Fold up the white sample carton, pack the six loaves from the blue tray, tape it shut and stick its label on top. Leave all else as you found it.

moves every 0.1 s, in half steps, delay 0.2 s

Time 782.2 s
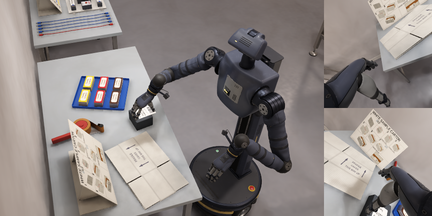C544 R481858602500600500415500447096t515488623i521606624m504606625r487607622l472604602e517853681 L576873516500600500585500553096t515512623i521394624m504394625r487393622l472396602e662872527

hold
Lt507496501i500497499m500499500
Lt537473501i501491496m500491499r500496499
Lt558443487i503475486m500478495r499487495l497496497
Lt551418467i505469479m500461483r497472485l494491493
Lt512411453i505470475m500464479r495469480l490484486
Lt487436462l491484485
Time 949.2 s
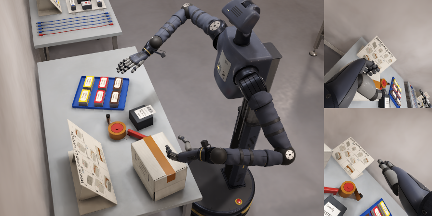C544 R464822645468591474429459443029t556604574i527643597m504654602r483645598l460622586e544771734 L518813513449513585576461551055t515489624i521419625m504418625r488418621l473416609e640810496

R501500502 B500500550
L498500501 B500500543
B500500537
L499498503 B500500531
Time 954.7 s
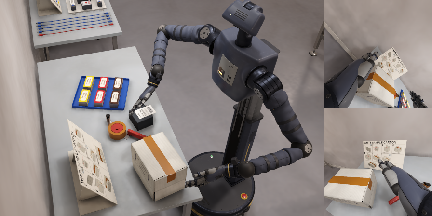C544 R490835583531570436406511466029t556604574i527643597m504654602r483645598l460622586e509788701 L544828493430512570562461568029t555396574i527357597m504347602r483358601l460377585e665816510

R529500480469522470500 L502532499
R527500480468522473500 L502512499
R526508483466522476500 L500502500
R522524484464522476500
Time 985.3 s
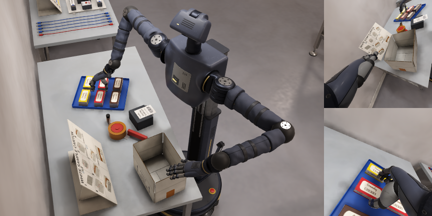C544 R406882676499599489400500507068t515505625i521588626m504588625r488588622l472591609e459766714 L536822472500600500594500466029t555396574i527358600m504347602r483356598l460378585e628771495

R493544498501498502500
R497538499
R500534500500500500500
R500530500
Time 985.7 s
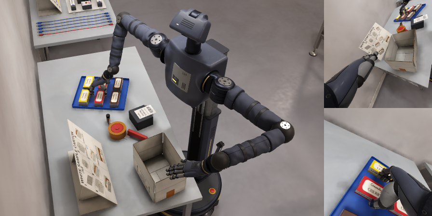C544 R404891675499599490400500506068t515505625i521588626m504588625r488589622l472591609e450772708 L536822472500600500594500466029t555396574i527358600m504347602r483356598l460378585e628771495

R500524500
R502518499
hold
hold
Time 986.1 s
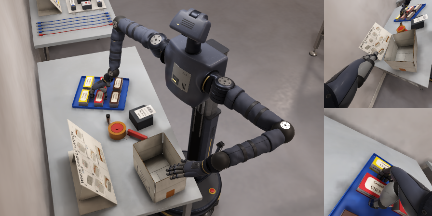C544 R404897675499599490400500506068t515505625i521588626m504588625r488589622l472591609e445776704 L536822472500600500594500466029t555396574i527358599m504347602r483356598l460378585e628771495

R501500502
hold
Rt500504500i500496500m500496501r500496500l500495500
Rt500512500i500489500m500488501r500488500l500487500
Ri500488500m500488500l500487500
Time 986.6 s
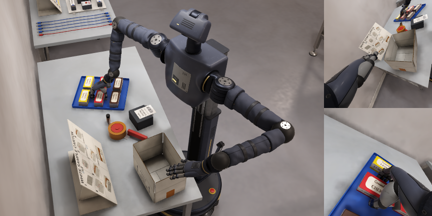C544 R404898675499599490400500506068t515505625i521588626m504588625r488589622l472590609e444777703 L536822472500600500594500466029t555396574i527358599m504347602r483356598l460378585e628771495

Rt500511500i500488500m500488500r500488500l500488500
Rt500500499i500500499m500499500r500495500l500497500
Rt500507499i500499499m500500499r500499500
Rt500514498i500497499m500500498r500499500l501502500
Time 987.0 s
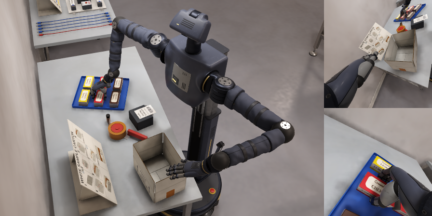C544 R404899675499599490400500506050t515512625i521578626m504578626r488577622l472577609e444777703 L536822472500600500594500466029t555396574i527358599m504347602r483356598l460378585e628771495

Rt500516499i500495500m500498499l501500500
Rt500516498i500492499m500495499l500498500
Rt499515498i500491499m500494499r500498499l500499500
hold
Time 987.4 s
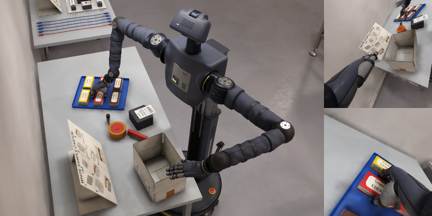C544 R404899675499599490400500506050t516514624i521579625m504578625r487577622l473577609e444777703 L536822472500600500594500466029t555396574i527358599m504347602r483356598l460378585e628771495

Rl500499500
hold
R500498500
R500490500
R500480500
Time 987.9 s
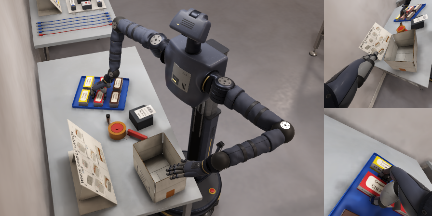C544 R404899675499599490400500506049t516514624i521578625m504578625r487577621l472576609e444777703 L536822472500600500594500466029t555396574i527358599m504347602r483356598l460378585e628771495

R502464499 Li500498497
R502446499
R500426500t498515498l501499500e549454538 Le500502500
R499412498e555446536
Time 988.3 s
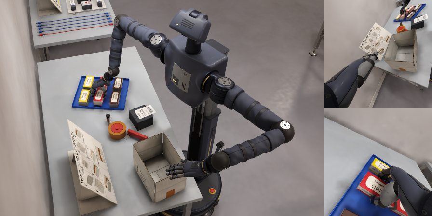C544 R404893675499599490400500506049t516514624i521578625m504578625r487577621l472576609e447774706 L536822472500600500594500466029t555396574i527358599m504347602r483356598l460378585e628771495

R499402490500494500500
R495398479500490500500
R494398464500484500500
R494402451500478500500
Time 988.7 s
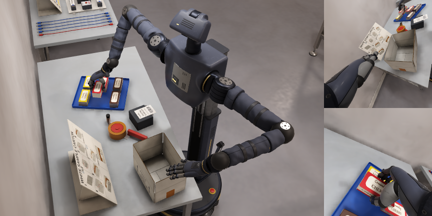C544 R404874674499599490400500504049t515514624i521578625m504578625r487577621l473576609e458764714 L536822472500600500594500466029t555396574i527359600m504347602r483356598l460378585e628772495

R491412437500474500500
R493424422499472498500
R494438407499472498500
R495448398498472501500
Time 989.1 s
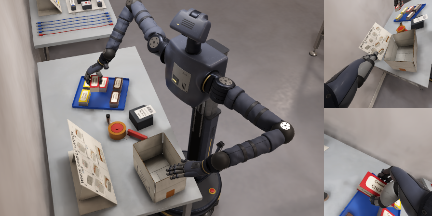C544 R402856665501600490400500490049t515514624i521578625m504578625r487577621l473576609e464752715 L536822472500600500594500466029t555396574i527359600m504347602r483356598l460378585e628772495

R497458393498474501500
R501464390500474500500
R509476389500472500500
R514484387498472501500
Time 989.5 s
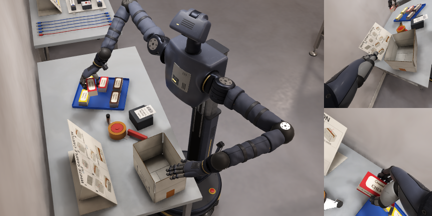C544 R402845644503599490405500470049t515514624i521578625m504578625r487577621l473576609e458750711 L536822472500600500594500466029t555396574i527359600m504347602r483356598l460378585e628772495

R518492386498474501500
R521494387498474501500
R525496388498474501500
R530496388500474500500
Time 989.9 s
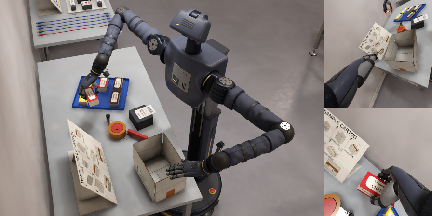C544 R404841620505599491412500452049t515514624i521578625m504578625r487577621l473576609e448763707 L536822472500600500594500466029t555396574i527359600m504347602r483356598l460378585e628772495

R536498388500474500500
R544498392500474500500
R549498395498474501500t498515498m501496500r501498500l499499500
R552498398499474503500e468564412
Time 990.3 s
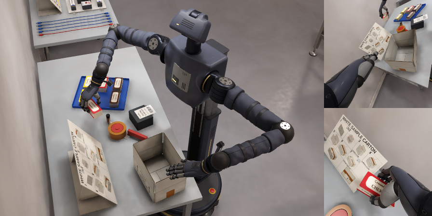C544 R412841593507599492425500434049t515514624i521578625m504578625r487577621l473576609e438785696 L536822472500600500594500466029t555396574i527359600m504347602r483356598l460378585e628772495

R554500399501472502500
R556500398500472500500
R564500402499474498500
R570500408498474501500
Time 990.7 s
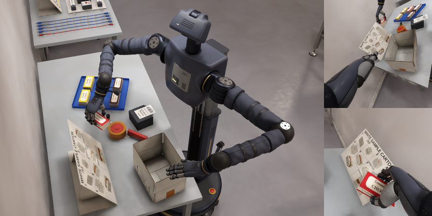C544 R423841571508600494440500420049t514514624i521578625m505578626r488577622l472577609e431800677 L536822472500600500594500466029t555396574i527359600m504347602r483356598l460378585e628772495

R577500415498472501500
R580500418500472500500
R582502419500472500500e501518404
R585502420498472501500
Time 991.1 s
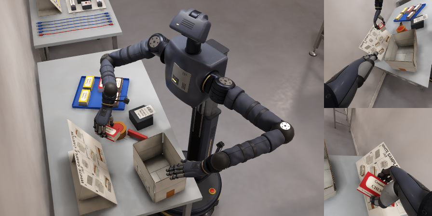C544 R436841554509599495455500411049t514514624i521578625m505578626r488577622l472577609e429809656 L536822472500600500594500466029t555396574i527359600m504347602r483356598l460378585e628772495

R589502425498470501500
R593502432500470500500
R598500439500468500500t500515498i499493499l501498500
R601502444500468500500
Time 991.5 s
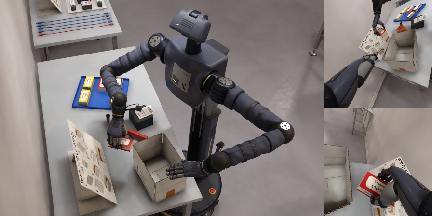C544 R456842535510599498477500403049t514514624i521578625m505578626r488577622l472577609e430813637 L536822472500600500594500466029t555396574i527359600m504347602r483356598l460378585e628772495

R603502448498466501500
R604502452497466499500
R607500459499464498500e525486426
R607500466500460500500e524480428
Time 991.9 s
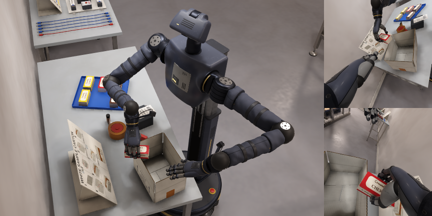C544 R478842523510600500502500400049t515514624i521578625m505578626r488577622l473576609e436815619 L536822472500600500594500466029t555396574i527359600m504347602r483356598l460378585e628772495

R600498472498458501500e529484435
R592498479499458498500
R568496488499466498500
R540496495500476500500
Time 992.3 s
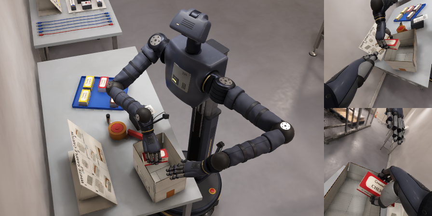C544 R500843516509600503531500405049t515514624i521578625m505578626r488577622l473576609e442812603 L536822472500600500594500466029t555396574i527359600m504347602r483356598l460378585e628772495

R517498501500488500500
hold
hold
hold
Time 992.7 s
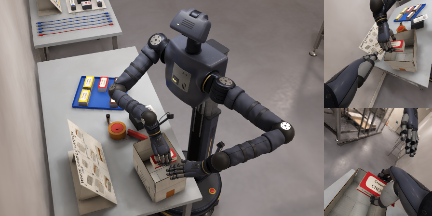C544 R508842515509599505545500411049t515514624i521578625m505578626r488577622l473576609e446811597 L536822472500600500594500466029t555396574i527358600m504347602r483356598l460378585e628772495

hold
R498516501
R497536503
R495560504
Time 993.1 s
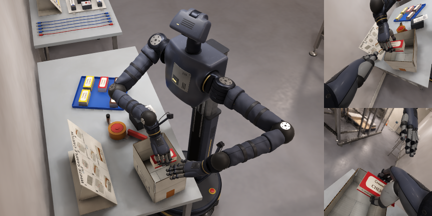C544 R508842515509599505545500411049t515514624i521578625m505578626r488577622l473576609e446811597 L536822472500600500594500466029t555396574i527358600m504347602r483356598l460378585e628772495

R497576503
R499588503
R499588503
R499590503
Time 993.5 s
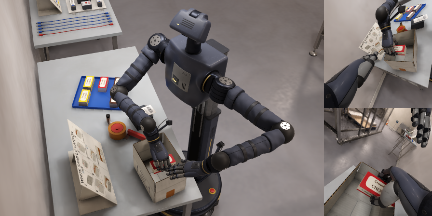C544 R507856516509599505545500411049t515514624i521578625m505578626r488577622l473576609e447816600 L536822472500600500594500466029t555396574i527358599m504347602r483356598l460378585e628772495

R500590500
R500590500
R500586500
R501578502e521520506
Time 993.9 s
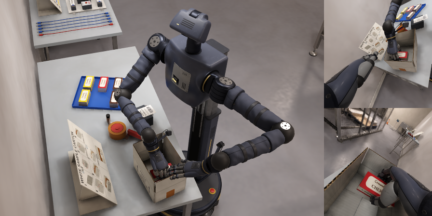C544 R507876515509599505545500411049t515514624i521578625m505578626r488577622l473576609e452824604 L536822472500600500594500466029t555396574i527358599m504347602r483356598l460378585e628772495

R501566502e518516502
R500552500e515514501
R500540500e513512502
R500526500e511506501
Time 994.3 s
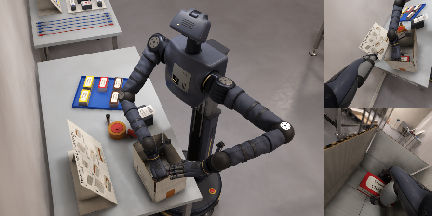C544 R507890516509599505545500411049t515514624i521578625m505578626r488577622l473576609e457828605 L536822472500600500594500466029t555396574i527358599m504347602r483356598l460378585e628772495

R501518502e507504502
R501510502e503502501
R500504500500502500500
hold
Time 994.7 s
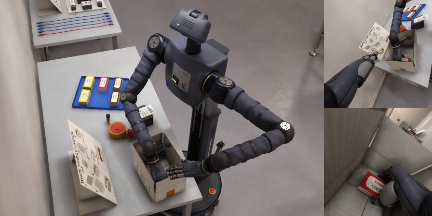C544 R507897516509599505545500411049t515514624i521578625m505578626r488577622l473576609e459830605 L536822472500600500594500466029t555396574i527358599m504347602r483356598l460378585e628772495

R500498500
Rt500512499i500495500m499497500r500499500l500499500
Rt500504500i500498500m500499500l500499500
Rt500499500i500501500m500501500r500501500l500501500
Rt500498500i500502500m501502500r500502500l500503500
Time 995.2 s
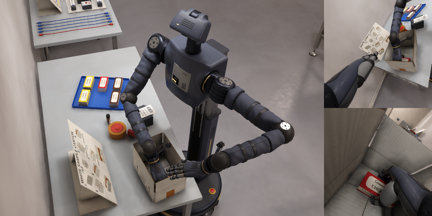C544 R507898516509599505544500410049t515514624i521578625m504578626r488577622l473576609e459830605 L536822472500600500594500466029t555396574i527358599m504347602r483356598l460378585e628772495

Rt500497500i500503500m500504500r500504500l500504500
Rt500497500i500503500r500504500l500504500
hold
Rt500499500m500502500r500503500l500504500
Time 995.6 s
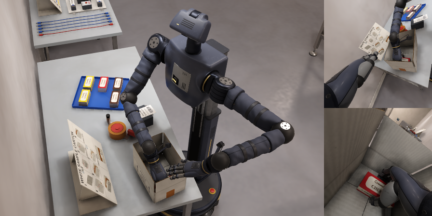C544 R507898516509599505544500410054t515511625i521580625m505580626r488579622l473579609e459830605 L536822472500600500594500466029t555396574i527358599m504347602r483356598l460378585e628772495

Rt500501500l500504500
Rr500501500l500504500
Ri500501500
R500492500t500501500
R500482500
R498466501
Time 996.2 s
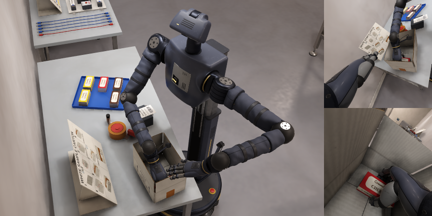C544 R507897516509599505544500410058t515510625i521582625m504583626r488583622l473586609e459830605 L536822472500600500594500466029t555396574i527358599m504347602r483356598l460378585e628772495

R501452502
R500436500
R500422500
R500406500
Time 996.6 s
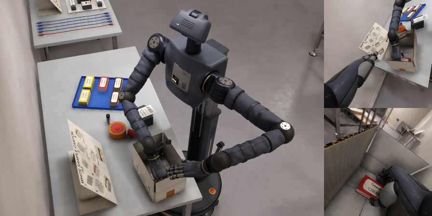C544 R507889516509599505544500410058t515510625i521583625m504583626r488583622l473586609e457829605 L536822472500600500594500466029t555396574i527358599m504347602r483356598l460378585e628772495

R500396500
R500390500e468458481
R498390501e470454481 Le500494500
R492396503502504499500e473458484 Li500499498
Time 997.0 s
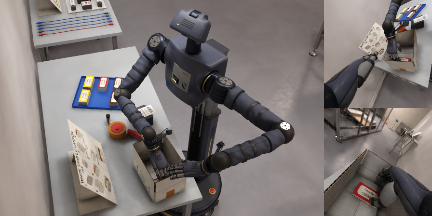C544 R507869516509599504544500410058t515510625i521583625m504583626r488583622l473586609e451824604 L536822472500600500594500466029t555396574i527358599m504347602r483356598l460378585e628772495

R483406506502510499500
R458430514503524501500 Li500498497
R434452523503536501500 Li500497497
R412474534503542501500
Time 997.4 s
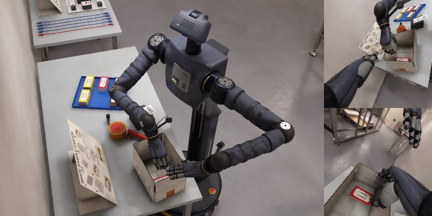C544 R505848516510599504539500408058t515510625i521583625m504583626r488583622l473586609e445815601 L536822472500600500594500466028t555396574i526359600m504347602r483356598l460378585e628771495

R400486542502542499500
R397494550504540499500 Li500498497
R399496556504536501500 Li500499499
R405498562504534501500 Li500500499
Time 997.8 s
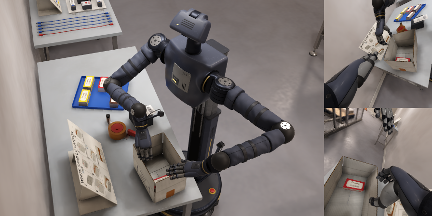C544 R488843523510599503513502401058t515510625i521583625m504583626r488583622l473586609e438813611 L536822472500600500594500466030t555396574i527356597m504347602r483356598l460378585e628771495

R406500566503534501500 Li500501501
R410498571503532501500e474484591
R414498576504532499500e479480594
R420500580504530499500e485480598
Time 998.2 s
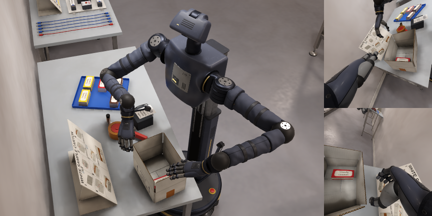C544 R465842537511599502483504401058t515510625i521583625m504583626r488583622l473586609e431813629 L536822472500600500594500466030t555396574i527356596m504347602r483356598l460378585e628771495

R423502585502530499500e492480600
R429500590502530499500e497474604
R432500591502530499500
R435500594504528499500
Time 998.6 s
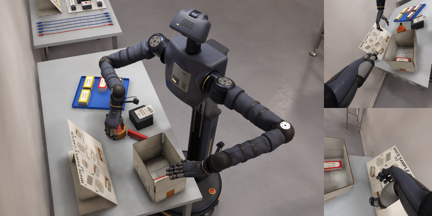C544 R450842553512599501464505407058t515510625i521583625m504583626r488583622l473586609e428808651 L536822472500600500594500466030t555396574i527356597m504347602r483356598l460378585e628771495

R441502598504528499500
R448504602502528499500
R455506604502528499500
R458504607502528499500
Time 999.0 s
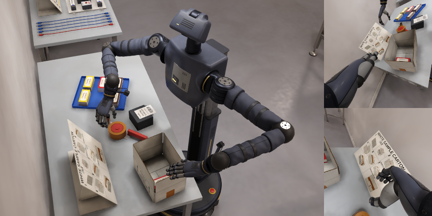C544 R435842575513599499443507418058t515510625i521583625m504583626r488583622l473586609e430800673 L536822472500600500594500466030t555396574i527356597m504347602r483356598l460378585e628771495

R461506608502528499500
R465508609504528499500
R472510609501528497500
R479514611501528497500
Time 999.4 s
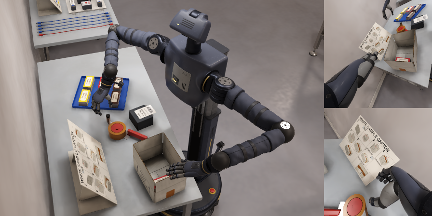C544 R426843598513599498427508432058t515510625i521583625m504583626r488583622l473586609e438785695 L536822472500600500594500466030t555396574i527356597m504347602r483356598l460378585e628771495

R486520613502528499500
R492522613502528499500e553410531
R494524612501528497500
R498528611501530497500
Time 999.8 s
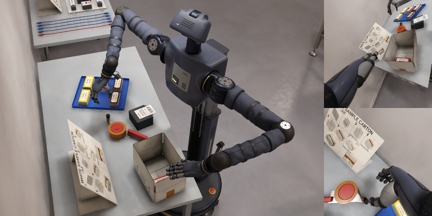C544 R422847622513599496415509449058t515510625i521583625m504583626r488583622l473586609e448762707 L536822472500600500594500466030t555396574i527356597m504347602r483356598l460378585e628771495

R502534611501530497500
R509540607501528497500
R512546604501528497500
R516554598501530497500
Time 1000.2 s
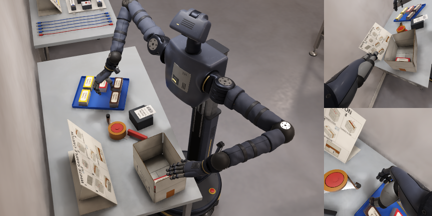C544 R422853646514599493406511468058t515510625i521583625m504583626r488583622l473586609e459749711 L536822472500600500594500466030t555396574i527356597m504347602r483356598l460378585e628771495

R517560593501532497500
R519568580501530497500
R517572564502528499500
R513560544502522499500
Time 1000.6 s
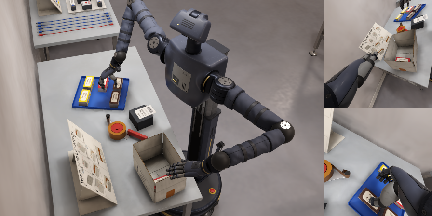C544 R425865666514599490401513490058t515510625i521583625m504583626r488583622l473586609e466749715 L536822472500600500594500466030t555396574i527356597m504347602r483356598l460378585e628771495

R508540529502516499500
R505520513
R501506504
hold
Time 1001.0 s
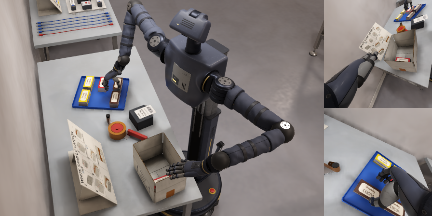C544 R428876675513599489401514504058t515510625i521583625m504583626r488583622l473586609e465757717 L536822472500600500594500466030t555396574i527356597m504347602r483356598l460378585e628771495

hold
R502510499t500496500i500504500m500504499r500504500l500504500
R501522497t500495500i500505500m500505499r500506500l500502500
R501538497i500505500r500505500
R503548497500502500500l500501500
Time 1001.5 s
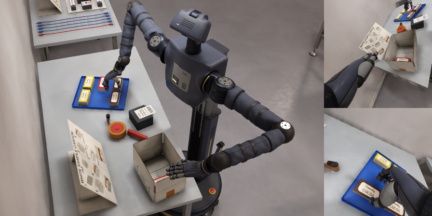C544 R428877675513599489401514504059t515510625i521584625m504584626r488584622l473587609e464758717 L536822472500600500594500466030t555396574i527356597m504347602r483356598l460378585e628771495

R503552497l500501500
R502550495
R503544497l500501500e459530474
R502538499e462526475
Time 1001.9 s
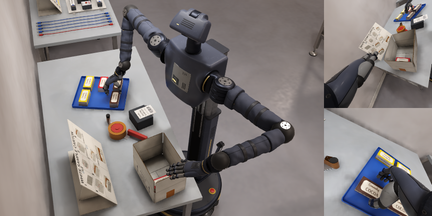C544 R429886674513599489401514505068t515506625i521588625m504588625r488589622l472589609e458765714 L536822472500600500594500466030t555396574i527356597m504347602r483356598l460378585e628771495

R503534501e467524477
R500530500
R500524500
R500516500
